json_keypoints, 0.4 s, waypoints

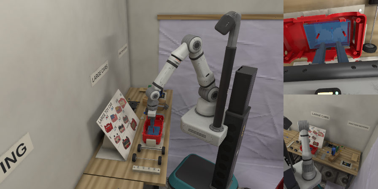R 252 404 112, 0 0 -100, -49 87 0, 24. Camera -390 1251 867, 58 -68 -45, -76 -64 -2
{"arm": {"points": [251.9, 404.9, 232.1, 262.8, 385.4, 112.2, 241.1, 423.5, 112.1]}}

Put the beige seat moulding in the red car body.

{"arm": {"points": [333.2, 336.7, 304.4, 334.7, 314.8, 184.4, 331.6, 358.6, 184.4]}}
